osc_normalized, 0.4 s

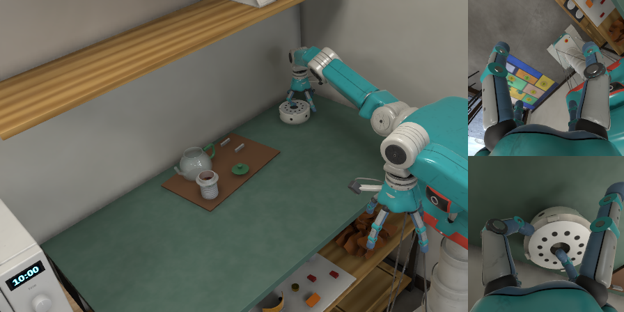R -74 -850 54, -1 0 -100, 100 -9 -1, 49, tips 0 -31 111, 95 0 110, 0 31 112, -95 0 109. L 412 71 344, 0 0 -100, 0 -100 0, 126, tips 0 73 123, 73 0 123, 0 -73 123, -73 0 123. Base. Camera 1030 553 1109, -38 -71 -59, -83 54 -12

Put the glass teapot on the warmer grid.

[0.397, 0.041, 0.203, 0.000, 0.001, -0.107, -0.51, 0.000, -0.166, 0.074, 0.000, 0.000, 0.000, 0.000, 0.183, 0.071, 0.000, 0.000, 0.000, 0.000, 0.000, 0.000, 0.000, 0.000, 0.000, -1.00, 0.000, 0.000, 0.000, 0.000, 0.000, 0.000, 0.000, 0.000, 0.000, 0.000, 0.000, 0.000, 0.000, 0.000, 0.000]
